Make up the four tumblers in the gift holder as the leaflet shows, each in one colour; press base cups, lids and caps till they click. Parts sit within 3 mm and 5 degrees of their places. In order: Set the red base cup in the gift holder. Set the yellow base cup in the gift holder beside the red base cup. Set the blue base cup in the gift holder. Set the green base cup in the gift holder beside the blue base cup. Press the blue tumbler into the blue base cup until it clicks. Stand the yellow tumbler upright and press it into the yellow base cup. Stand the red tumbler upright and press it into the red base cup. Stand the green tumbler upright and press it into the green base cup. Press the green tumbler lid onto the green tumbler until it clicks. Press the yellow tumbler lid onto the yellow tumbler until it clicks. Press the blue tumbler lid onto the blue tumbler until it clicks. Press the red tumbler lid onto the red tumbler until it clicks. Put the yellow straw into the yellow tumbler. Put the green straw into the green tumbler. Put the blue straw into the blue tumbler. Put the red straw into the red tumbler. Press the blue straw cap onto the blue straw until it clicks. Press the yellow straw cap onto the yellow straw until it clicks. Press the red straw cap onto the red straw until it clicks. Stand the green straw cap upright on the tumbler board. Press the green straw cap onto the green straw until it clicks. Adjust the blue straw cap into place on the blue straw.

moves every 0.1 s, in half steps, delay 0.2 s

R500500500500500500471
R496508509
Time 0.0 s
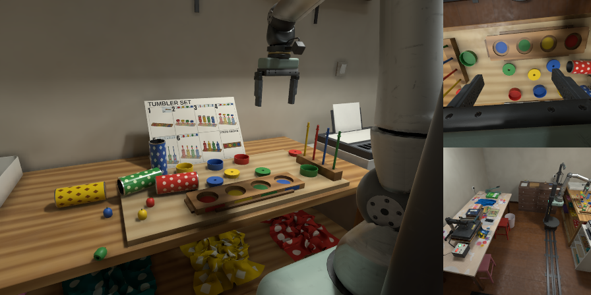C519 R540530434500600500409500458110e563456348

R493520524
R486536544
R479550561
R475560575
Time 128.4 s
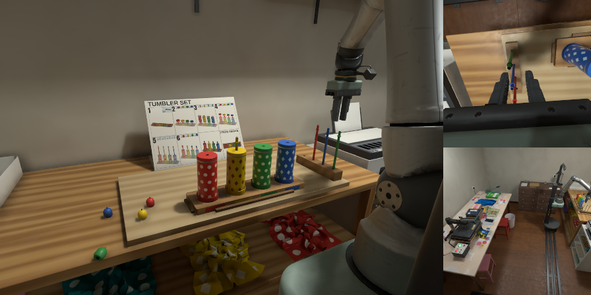C519 R601547456500600500409500459026e579461371

hold
hold
hold
R502520501500498500500
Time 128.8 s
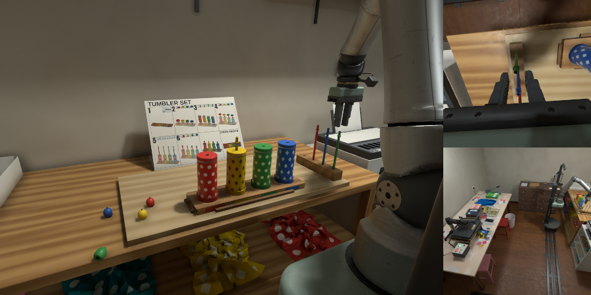C519 R603551456500600500409500459026e579462375

R502538504
R501540503
R500532500
R501520498
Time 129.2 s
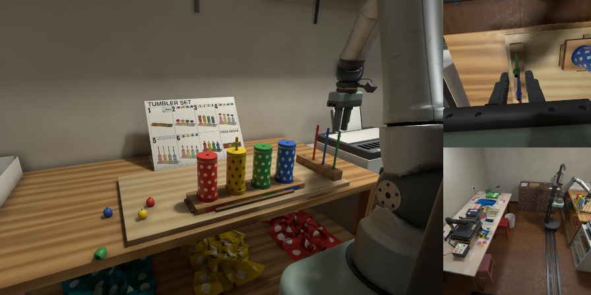C519 R603556457500600500409500458026e579462376

hold
hold
hold
R500500500500500500482
hold
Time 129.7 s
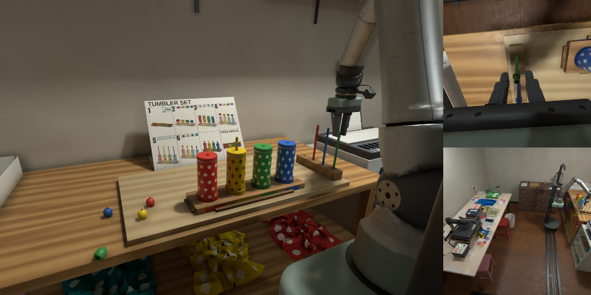C519 R603560457500600500409500458026e579463378

hold
R500500500
R500498500
R500488500
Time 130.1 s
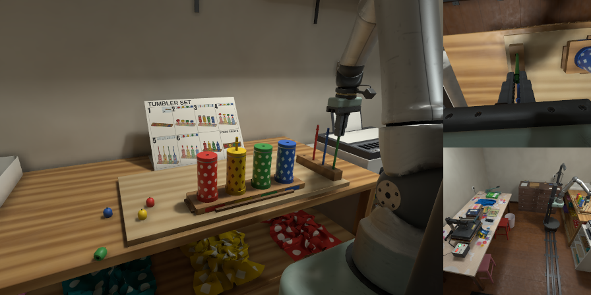C519 R603560457500600500409500458007e579463378

R500474500
R500460500
R497448501
R483434496
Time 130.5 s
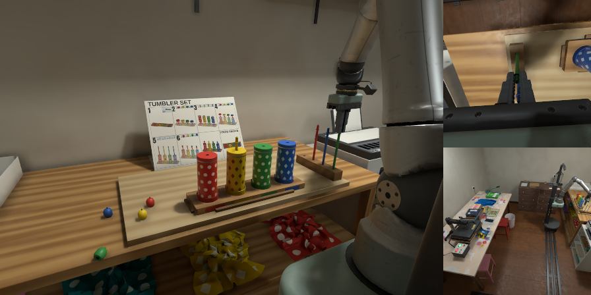C519 R603556457500600500409500458007e579463377

R466424489
R445426481
R428434474
R417440472
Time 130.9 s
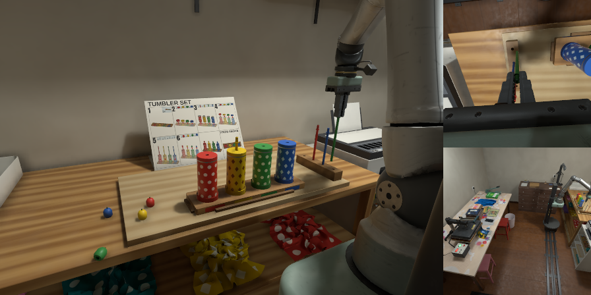C519 R598541455500600500409500458007e579460371

R414444470
R414446470
R411444470
R411446470
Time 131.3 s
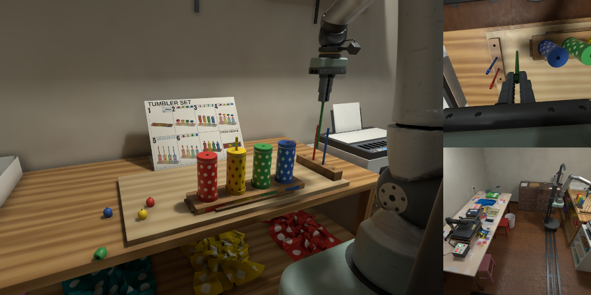C519 R579527449500600500409500458007e578457360

R414446470
R414446470
R413446471
R411448470
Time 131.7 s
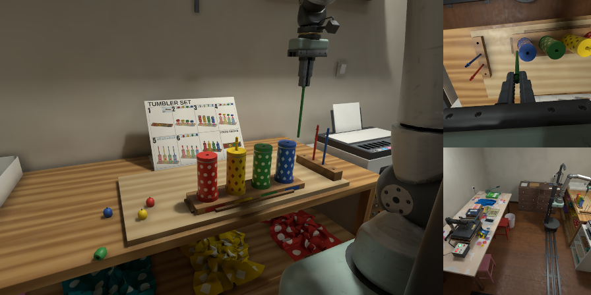C519 R560515442500600500409500458007e577456353

R412452468
R416472471
R425492475
R456510486
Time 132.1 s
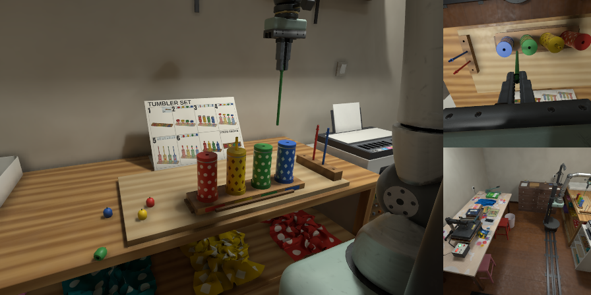C519 R541504435500600500409500458007e575456352

R486520495
R500516500
hold
hold
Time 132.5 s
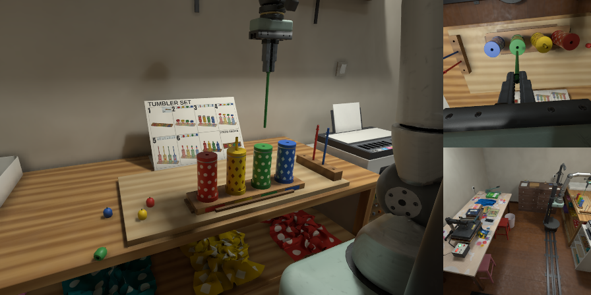C519 R533506433500600500409500458007e573456353

hold
hold
R498526499502500501500
R498552499
R498560499
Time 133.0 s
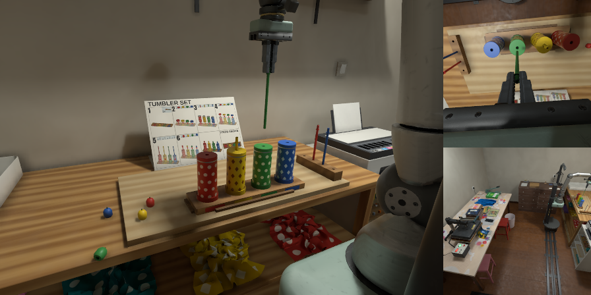C519 R533507433500600500409500458007e573456352

R500558500
R500546500
R500532500
R500518500
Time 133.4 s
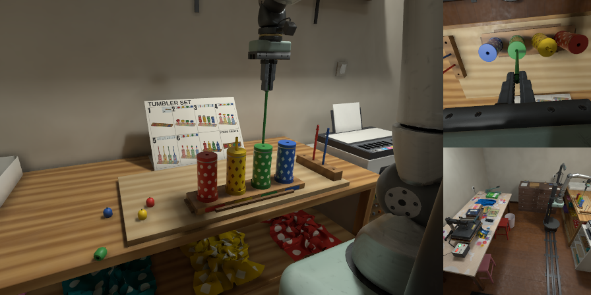C519 R532520433500600501409500458007e574456352

hold
hold
hold
R500516500
R500536500
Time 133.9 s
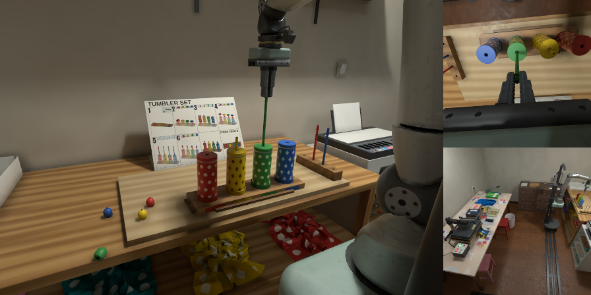C519 R532523432500600501409500458007e574456352

R497560501
R497576501
R500584500
R500584500
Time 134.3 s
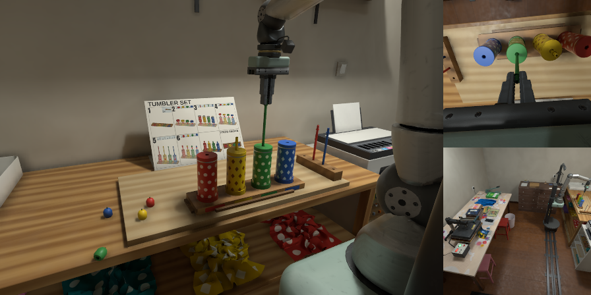C519 R532531433500600501409500458007e573456353

R500576500
R500564500
R501544498
R500522500
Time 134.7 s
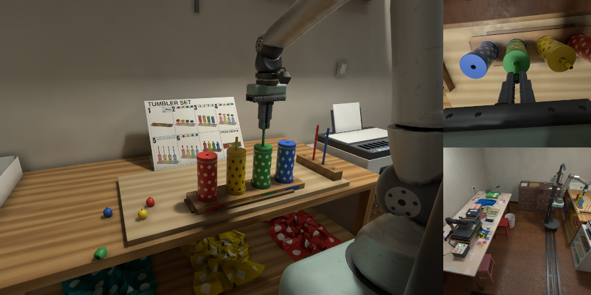C519 R532549433500600500409500458007e570457357

R500508500
hold
R500502500
hold
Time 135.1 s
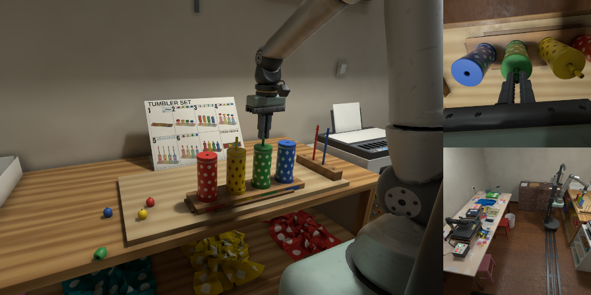C519 R532555433500600501409500458007e569458359

R500502500500500500519
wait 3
R500500500
R500490500
R503476502
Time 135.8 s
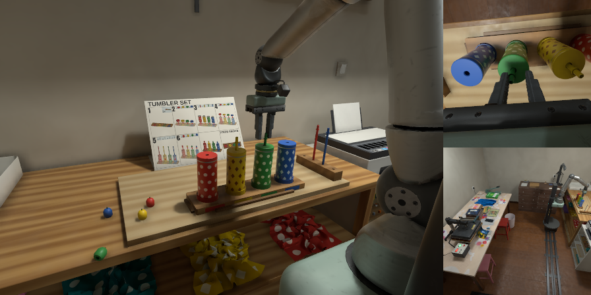C519 R532555433500600501409500458026e569458359

R519456511
R538446522
R564458534
R585476546
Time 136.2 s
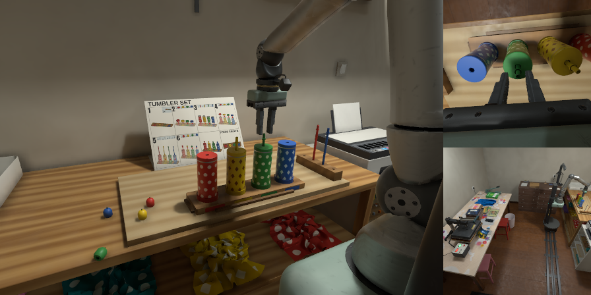C519 R534550434500600501409500458026e571457358

R593488552
R596496552
R596498552
R596498552
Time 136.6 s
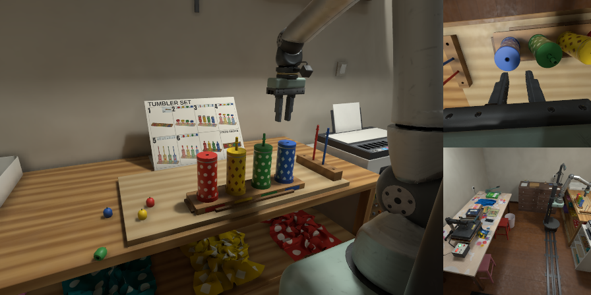C519 R551543443499600501409500458026e573457359

R593498552
R593498552
R594502553
R594506550
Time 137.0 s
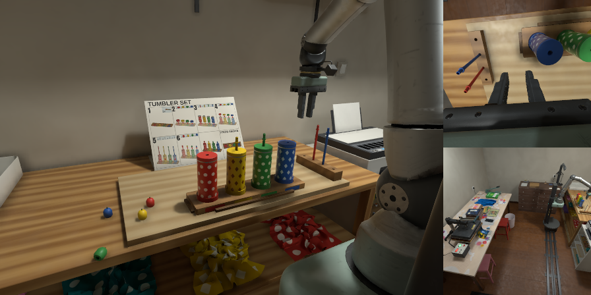C519 R572543454499600500409500458026e575459367

R585520546
R570534539
R542538524
R513530506
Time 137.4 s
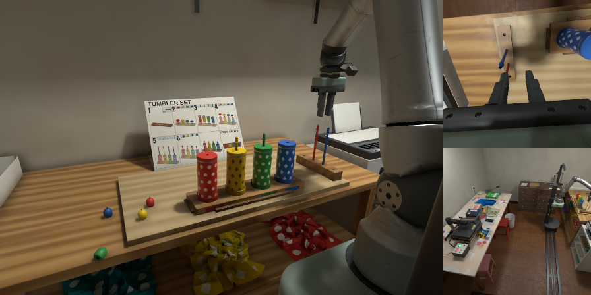C519 R592545465499600500409499458026e578464379

R498514499
hold
hold
R500500500
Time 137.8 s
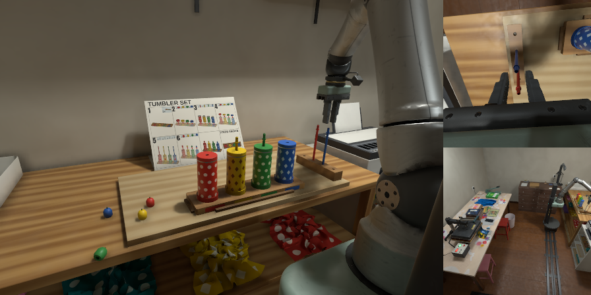C519 R598551468499600501409500458026e579466383

R500504500
R501520498498500499500
R503536499
R502540501
R500534500
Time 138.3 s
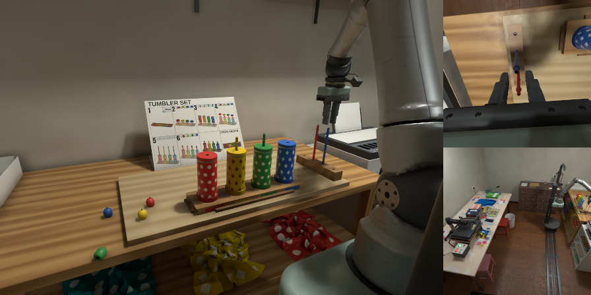C519 R598553468500600500409500458026e579466384

R500518500
hold
hold
R500500500
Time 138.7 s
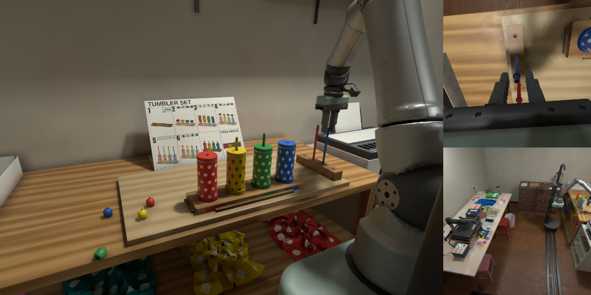C519 R598560468500600500409500458026e579467386

R500500500498502499481
hold
R500500500500500500500
hold
R500500500
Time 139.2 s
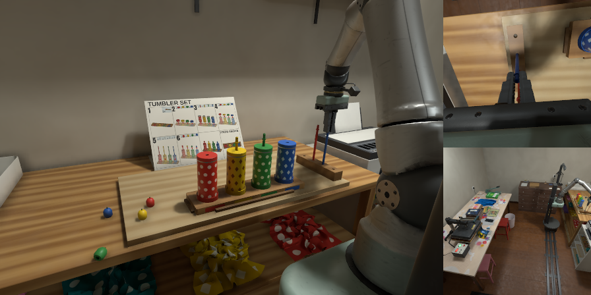C519 R598559468501600499409500459007e579467387

R500490500
R500478500500500500496
R500464500
R498450499
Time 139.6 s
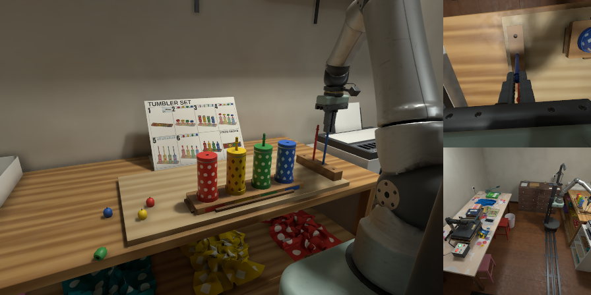C519 R598559468500600499409500459007e579467386

R492436494500500500509
R481428489
R465424481
R449424472
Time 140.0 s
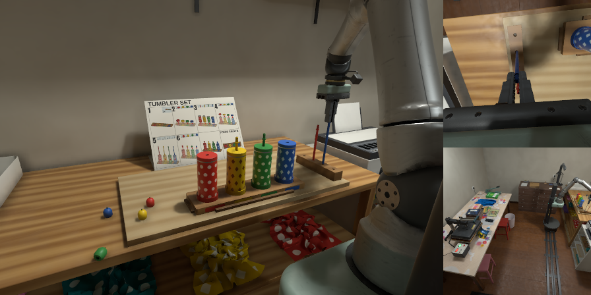C519 R597548468500600500409500459007e579465383

R441428466
R437432464
R436434463
R433436463
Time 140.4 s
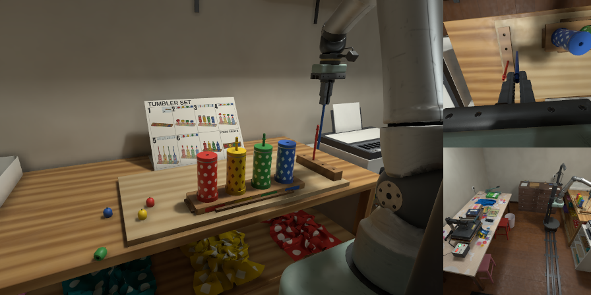C519 R587531462501600500409500459007e577461373

R433436463
R434434462
R434436462
R434442462
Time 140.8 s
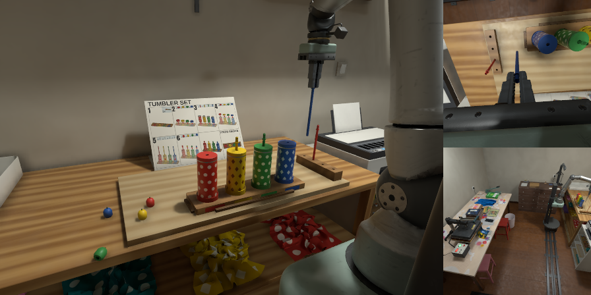C519 R572517454501600500409501459007e576458363

R437462464
R444484468
R466506482
R490518493
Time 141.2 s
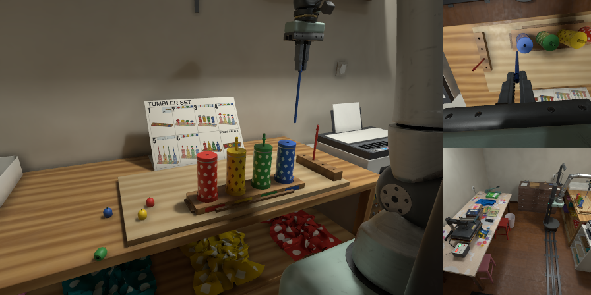C519 R559505446501600500409500459007e575457357

R500514500
hold
hold
hold
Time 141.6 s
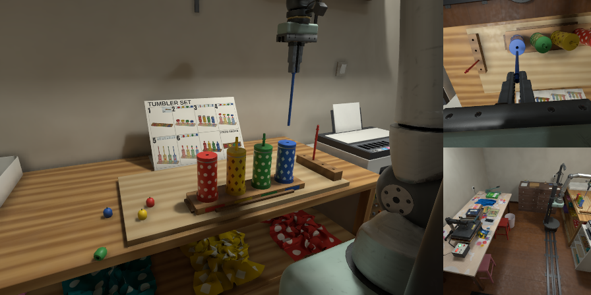C519 R554507443500600499409500459007e575457356

hold
R501526498
R501552496502500501500
R499560497
R499556497
R500546500
